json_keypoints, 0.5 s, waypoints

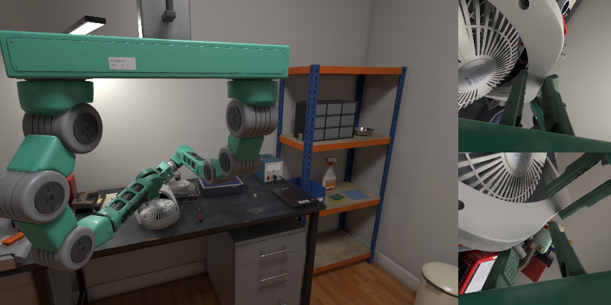R 510 46 128, -29 80 -52, -64 24 72, 42. L 469 42 133, 86 -2 -51, 50 28 82, 23. Base. Camera -688 100 623, 90 -35 -27, -36 -93 0
{"right": {"points": [544.9, -50.2, 190.8, 530.3, 38.4, 105.5, 490.6, 53.4, 150.2]}, "left": {"points": [366.1, 45.1, 194.7, 479.8, 48.2, 150.9, 458.5, 36.4, 115.7]}, "base": [0.0, 0.0, 0.000]}

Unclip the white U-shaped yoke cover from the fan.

{"right": {"points": [540.5, -53.0, 180.6, 525.0, 34.8, 94.6, 485.3, 49.8, 139.2]}, "left": {"points": [368.2, 42.7, 201.1, 479.4, 43.7, 153.4, 464.6, 35.3, 128.5]}}
